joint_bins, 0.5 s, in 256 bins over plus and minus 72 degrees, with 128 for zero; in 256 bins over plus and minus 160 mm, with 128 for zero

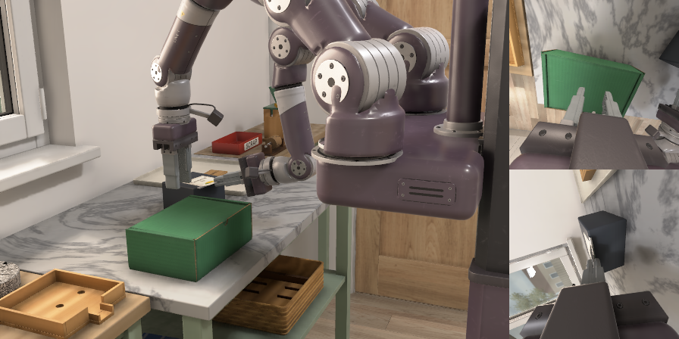R joints 15 63 36 94 -17 -88 89, 534 -247 83, 97 5 -26, -26 4 -97, 0. L joints -23 42 19 77 1 41 23, 493 2 158, 0 -2 -100, 2 -100 2, 36. Torso joints 776. Base. Camera -186 1024 503, 43 -87 -26, -90 -44 -2

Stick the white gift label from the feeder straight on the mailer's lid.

123 112 134 145 132 121 127 0 128 128 128 128 128 128 128 97 128 128 128 128
